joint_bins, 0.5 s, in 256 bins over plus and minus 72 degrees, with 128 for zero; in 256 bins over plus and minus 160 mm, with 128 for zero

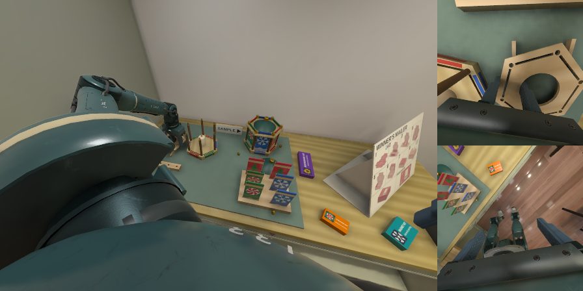R joints 120 41 -88 119 -60 97 -99, 330 -125 398, 0 0 -100, 0 -100 0, 110. L joints 89 85 -129 66 -71 53 -5, 311 654 42, 0 0 -100, -34 94 0, 41. Torso joints 482. Base. Head 48 44. Camera 85 61 593, 48 54 -69, 74 -67 0

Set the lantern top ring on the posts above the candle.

128 128 128 128 128 128 128 255 147 146 157 147 100 171 123 72 128 128 128 128 128 128
